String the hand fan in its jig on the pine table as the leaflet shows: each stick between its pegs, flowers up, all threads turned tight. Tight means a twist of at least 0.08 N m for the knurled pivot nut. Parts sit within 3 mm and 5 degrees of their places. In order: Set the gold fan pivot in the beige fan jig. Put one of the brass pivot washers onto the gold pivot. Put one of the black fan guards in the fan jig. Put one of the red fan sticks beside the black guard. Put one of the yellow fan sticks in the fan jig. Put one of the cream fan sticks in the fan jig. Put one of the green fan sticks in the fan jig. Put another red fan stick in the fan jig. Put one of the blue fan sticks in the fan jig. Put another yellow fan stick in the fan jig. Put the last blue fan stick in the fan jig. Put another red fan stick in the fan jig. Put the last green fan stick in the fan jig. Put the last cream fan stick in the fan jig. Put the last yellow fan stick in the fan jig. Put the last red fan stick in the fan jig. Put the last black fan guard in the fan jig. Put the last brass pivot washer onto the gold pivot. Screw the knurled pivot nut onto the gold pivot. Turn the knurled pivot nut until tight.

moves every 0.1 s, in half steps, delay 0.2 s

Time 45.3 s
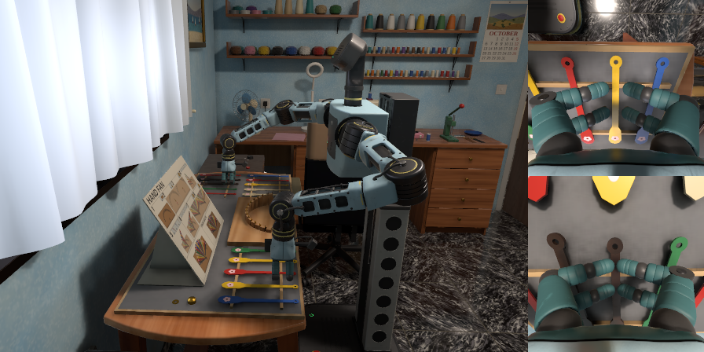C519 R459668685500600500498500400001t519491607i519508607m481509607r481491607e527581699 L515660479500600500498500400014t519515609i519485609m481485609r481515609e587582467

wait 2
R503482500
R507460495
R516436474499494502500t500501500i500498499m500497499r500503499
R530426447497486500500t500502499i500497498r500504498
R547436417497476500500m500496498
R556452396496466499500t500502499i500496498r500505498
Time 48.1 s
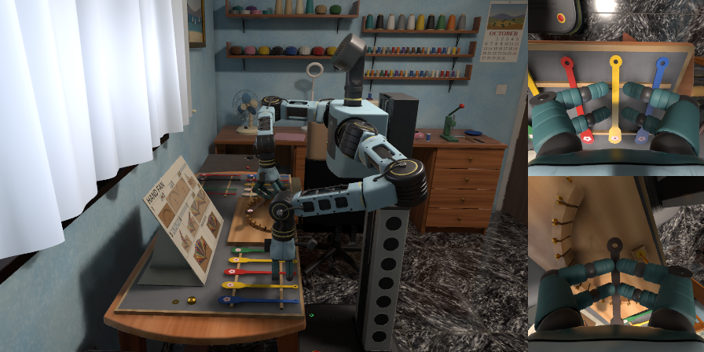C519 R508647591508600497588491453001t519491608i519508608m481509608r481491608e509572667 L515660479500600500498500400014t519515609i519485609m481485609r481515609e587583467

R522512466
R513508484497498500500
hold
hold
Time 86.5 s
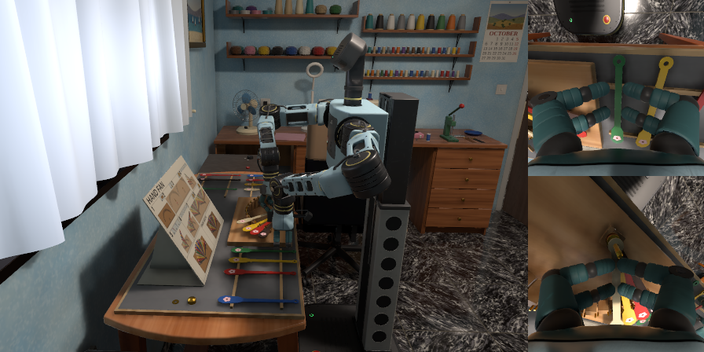C519 R511657581509599489562486423001t519492608i519509608m481509608r481491607e508580660 L517660528500599514497514401014t519515609i519485609m481485609r481515609e562577466

hold
hold
Ri500496497m500496498r500504497
R502500501
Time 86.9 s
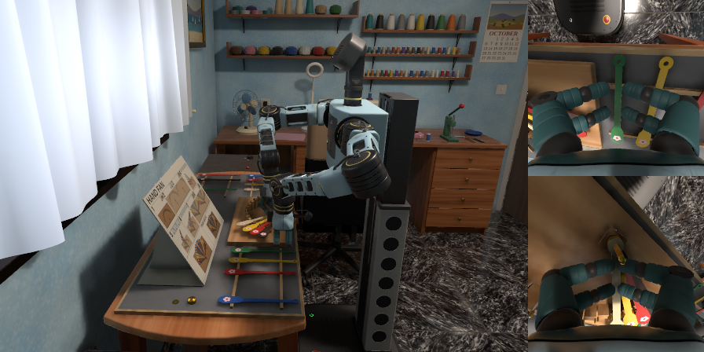C519 R511659581509599489562486423001t519492608i519509608m481509608r481491607e508581660 L517660528500599514497514401014t519515609i519485609m481485609r481515609e562577466

hold
hold
L503512503
L503526503
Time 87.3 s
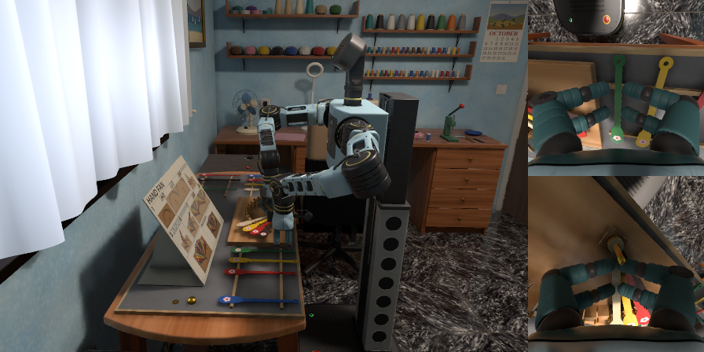C519 R511660581509599489562486423001t519492608i519509608m481509609r481491607e508581659 L517660528500599514497514401014t519515609i519485609m481485609r481515609e562577466

L503538503
L502540501
L504536501
L503528500
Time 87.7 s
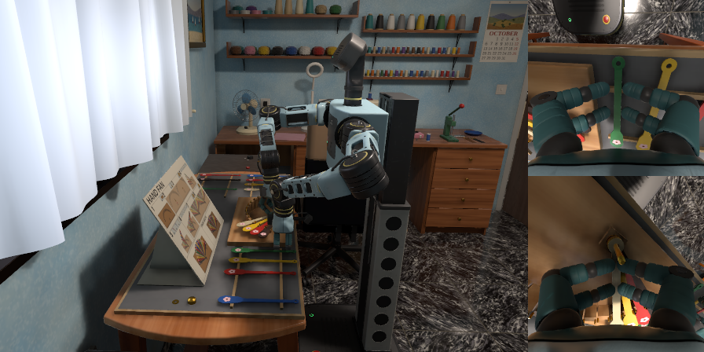C519 R511660581509599489562486423001t519492608i519509608m481509609r481491607e508581659 L517663528500599514497514401014t519515609i519485609m481485609r481515609e561578466

L503516503
hold
L502502501
hold
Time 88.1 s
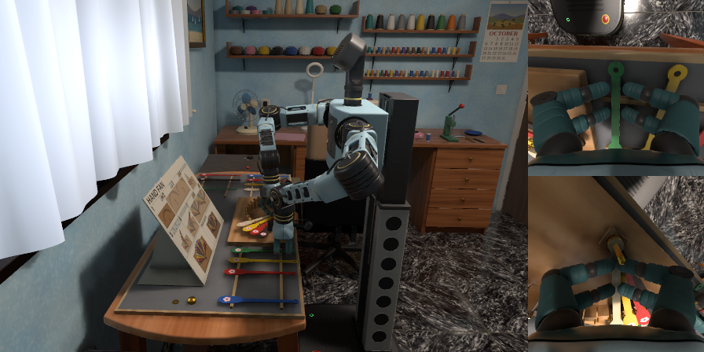C519 R511660581509599489562486423001t519492608i519509608m481509609r481491607e508581659 L517669528500599514497514401014t519515609i519485609m481485609r481515609e558579467

Rt500501500i500495496m500495497r500504498
hold
Ri500496497m500496498r500503499 Lt500495500i500505500m500505500r500495500
Ri500499499m500499499r500501499
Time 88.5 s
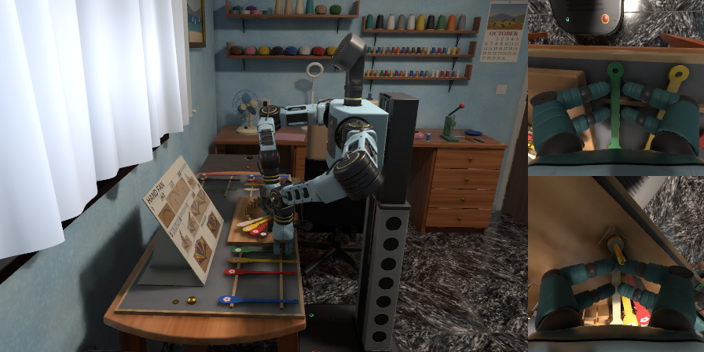C519 R511660581509599489562486423001t519492608i519509608m481509609r481491608e508581659 L517669528500599514497514401014t519515609i519485609m481485609r481515609e558579467

Rt500499500i500501500m500502500r500499499 Li500505500m500505500r500495500
Rt500497500i500504500m500504500r500497499 Lt500495500i500505500m500501500r500499500
Rt500495500i500505500m500505500r500495500 Lt500499499i500502498m500502498r500498498
Rt500495500 Lt500498498i500503497m500504496r500496497
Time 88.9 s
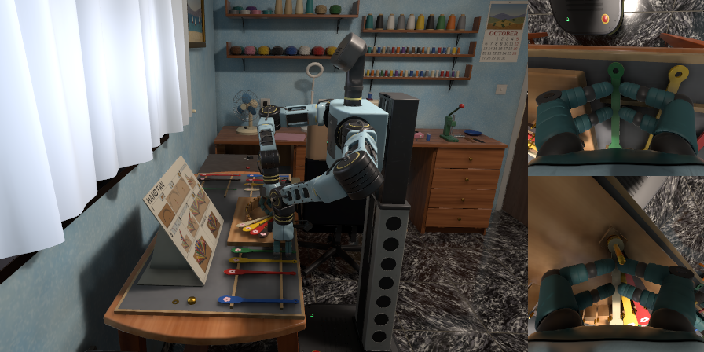C519 R511660581509599489562486423003t519491608i519510608m481510609r481490607e508581659 L517669528500599514497514401005t519510609i519489609m481489610r481511609e558579467

Rm500503500r500497501
Rt500498501i500502501r500498501 Lt500498499i500503499m500505498r500495498
Lm500503500
Rr500499501
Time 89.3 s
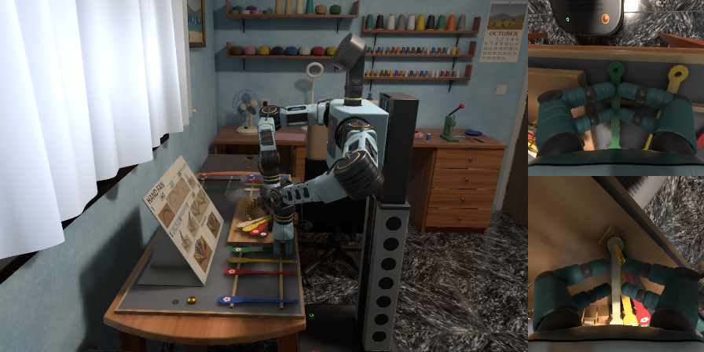C519 R511660581509599489562486423011t519486608i519514608m481514609r481486608e508581659 L517669528500599514497514401002t519509608i519491608m481490607r481510608e558578466

Rt500499500 Lm500503499
Lr500498499
Li500503498
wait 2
R500478503 L501482508
R502452504 L501462518498498499500
R502420517 L495444547496492499500
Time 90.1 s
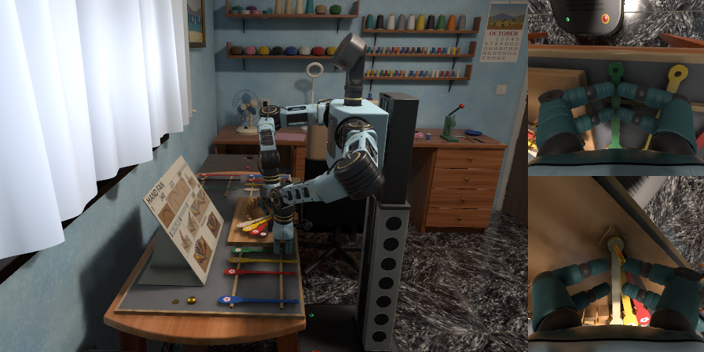C519 R511659581509599489562486423014t519485609i519515609m481515609r481485609e508581660 L517668528500599514497514401001t519509608i519491608m481491608r481509608e558578466

R505402535502502501500 L494438577491484498500
R507406570502508501500e515444574 L490444608486474499500i500504497m500504497r500497498
R509426600504516501500e527450597 L489452625481466498500t500498499r500496498e345496570
R510454627504520501500e541464618 L488458632478460498500t500497499i500505497m500505497r500495498
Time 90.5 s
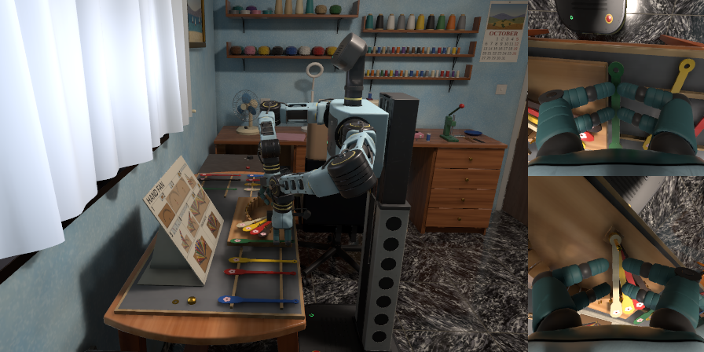C519 R511648583508599489561486422014t519485609i519515609m481515609r481485609e508576663 L516661535500599511502511401001t519509608i519491608m481491609r481509608e554578467

R513478639504522501500e554476624 L488462635478458498500
R515492646504524501500 L487462636478456495500
R517496648504524501500 L489464638478456495500i500505496
R516500649507524501500 L490466633479458494500
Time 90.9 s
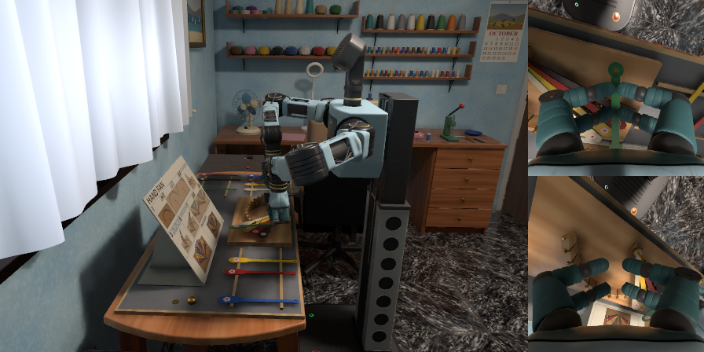C519 R512640602506599489553488416014t519485609i519515609m481515609r481485609e514570680 L513654555501600499523499403001t519508608i519491609m481491609r481509609e529577481

R516500649507524501500 L490470626482462493500
R517500648507524501500 L494484603
R517500648507524501500 L497498577497486497500
R515500646507524501500 L500506544500494500500
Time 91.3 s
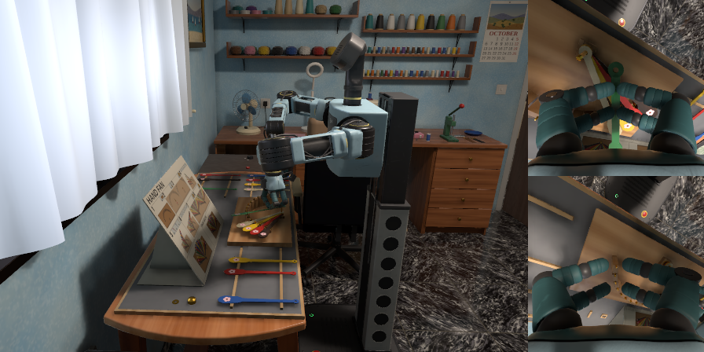C519 R514640626503600491542490410014t519485609i519515609m481515609r481485609e528569701 L511649575506599488544487411001t519508608i519491609m481491609r481508609e511577504

R517500645507524501500
R517500645507524501500
R515502646507524501500
R515502646507522501500
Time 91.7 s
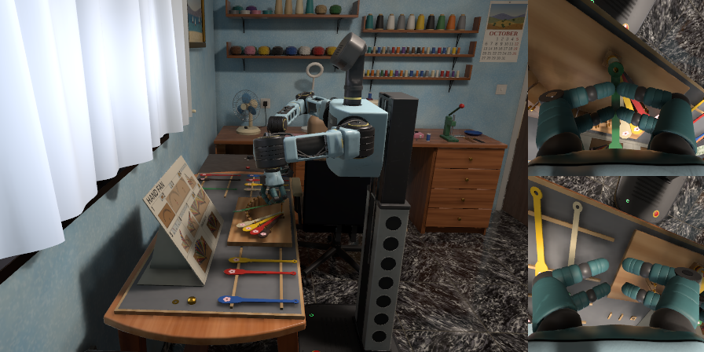C519 R516640649501600493530492405014t519485609i519515609m481515609r481485609e551572716 L511649583507599487548485413001t519508608i519491609m481491609r481508609e507578515

R515502646507524498500e637530506
R516500649508524499500e620530495
R515504646508524499500e607532489
R515520641507524501500e587522485
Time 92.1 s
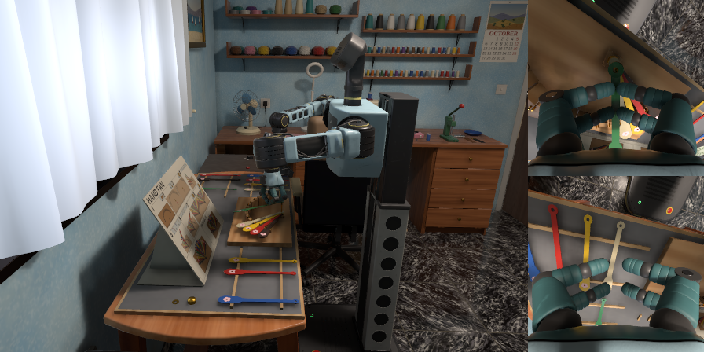C519 R518640675500600495516495401014t519485609i519515609m481515609r481485609e581577720 L511650583507599488548486413001t519508608i519491609m481491609r481508609e507579515

R515544631506524499500e563512486
R513574601506522499500e530504491
R510594570507520498500e508500499
R507594539506514499500
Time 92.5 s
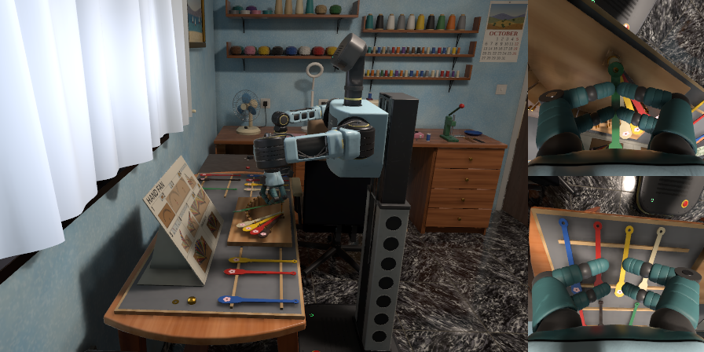C519 R520644693500600497505497400014t519485609i519515609m481515609r481485609e591580718 L511649583507599488548486413001t519508608i519491609m481491609r481508609e507579515

R506580518
R503550505504504501500
R504526501
hold
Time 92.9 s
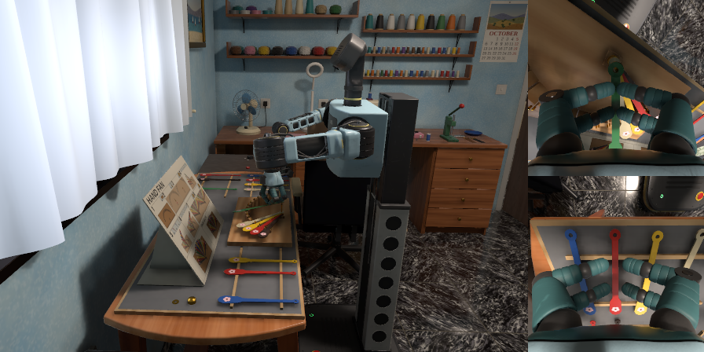C519 R520658700501600499498499400014t519485609i519515609m481515609r481485609e591580718 L511650583507599488548486413001t519508608i519491609m481491609r481508609e507579515

hold
hold
hold
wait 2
R501498496 L501500496
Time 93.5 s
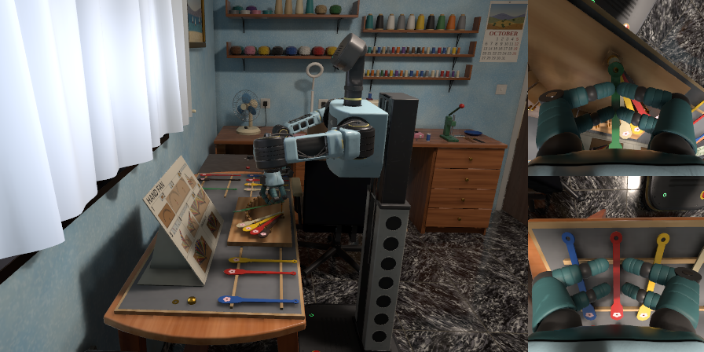C519 R521660700500600500497500400014t519485609i519515609m481515609r481485609e591580719 L511650583507599487548486413001t519508608i519491609m481491609r481508609e507579515

R501498493
hold
R501498496 L501500496
hold
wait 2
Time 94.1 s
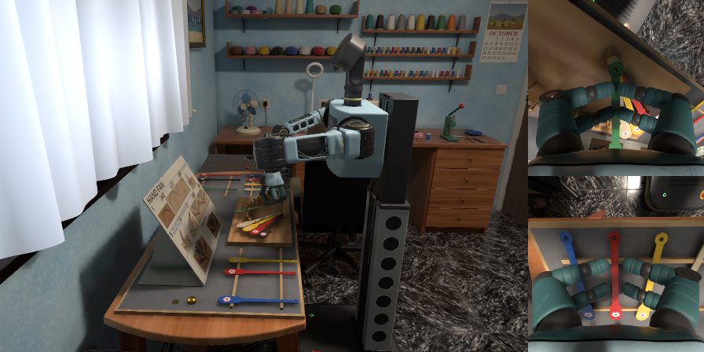C519 R520660700500600500497500400014t519485609i519515609m481515609r481485609e590580719 L511650582507599488548486413001t519508608i519491609m481491609r481508609e507579515

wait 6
L500500497500502500500
L498500496500504500500
L499502494
L501504496
L501508498
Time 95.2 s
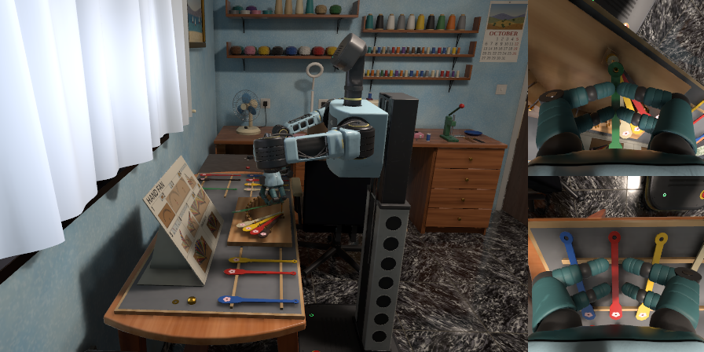C519 R520660700500600500497500400014t519485609i519515609m481515609r481485609e590580719 L510650582507599487547486413001t519508608i519491609m481491609r481508609e507579514

L500510500
L500510500
L501508498e499500504
L503508500e499500504
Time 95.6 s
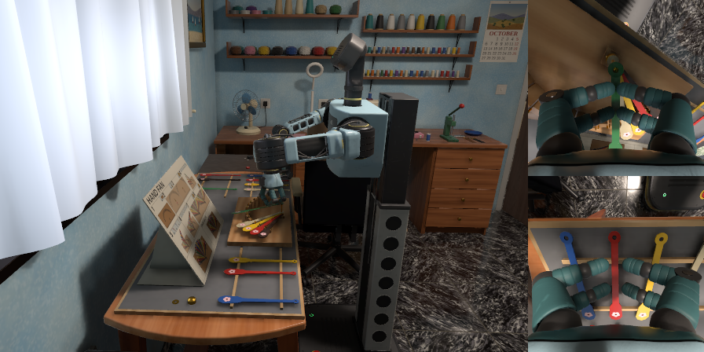C519 R520660700500600500497500400014t519485609i519515609m481515609r481485609e590580719 L510651582507599487546485413001t519508608i519491609m481491609r481508609e507579514

L504508498e499498504
L503510497
L503512497
L503512497
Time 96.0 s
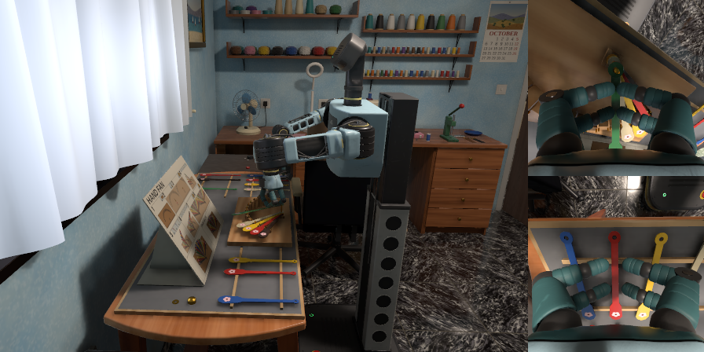C519 R520660700500600500497500400014t519485609i519515609m481515609r481485609e590580719 L510652582507599487546486413001t519508608i519491609m481491609r481509609e507579515

L503512497
L503512497
L501512498
L501512498
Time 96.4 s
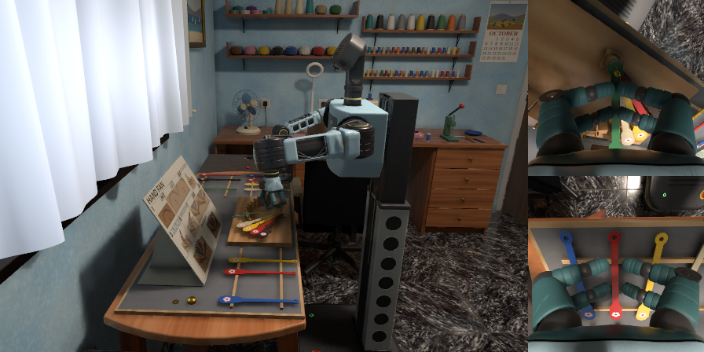C519 R520660700500600500497500400014t519485609i519515609m481515609r481485609e590579719 L510655582507599487546485413001t519508608i519491609m481491609r481509609e507580515

L501512498
L501512498
L501512498
L501512498
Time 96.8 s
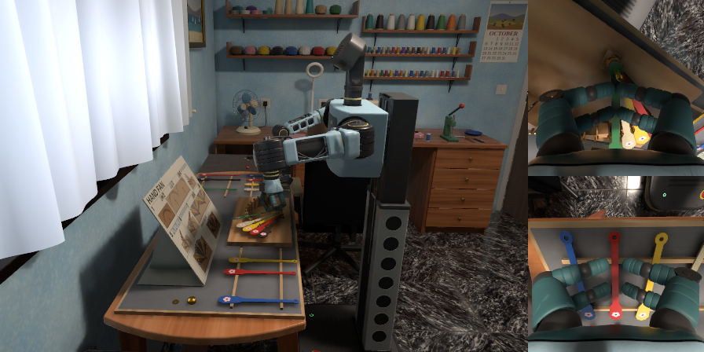C519 R520660700500600500497500400014t519485609i519515609m481515609r481485609e590579719 L510657582507599487546486413001t519508608i519491609m481491609r481509609e507581515

L503512497
hold
hold
L501502498
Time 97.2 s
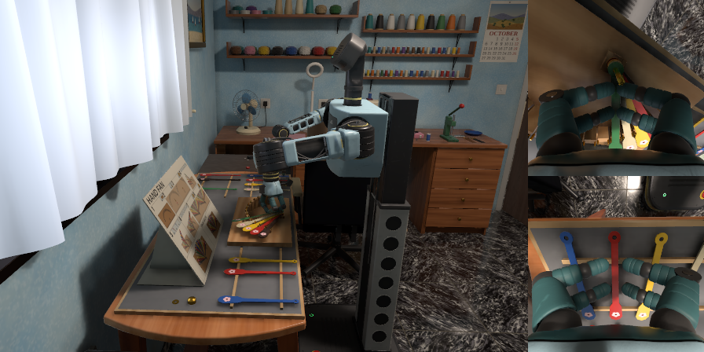C519 R520660700500600500497500400014t519485609i519515609m481515609r481485609e590579719 L510659582507599487546486413001t519508608i519491609m481491609r481509609e507582515

hold
hold
hold
hold
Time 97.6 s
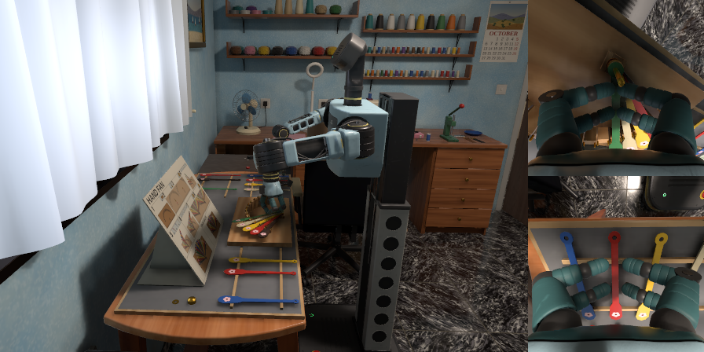C519 R520660700500600500497500400014t519485609i519515609m481515609r481485609e590579719 L510659582507599487546486413001t519508609i519491608m481491609r481509609e507582515

hold
R503512500
R504526501
R504538501
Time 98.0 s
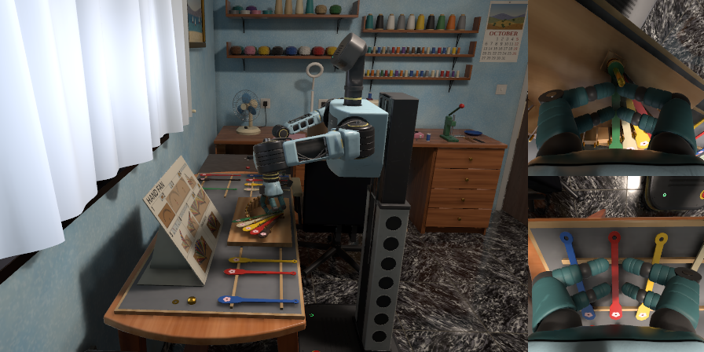C519 R520660700500600500497500400014t519485609i519515609m481515609r481485609e590579719 L510659582507599487546486413001t519508609i519491608m481491609r481509609e507583515

R503540500
R503534500
R501528498
hold
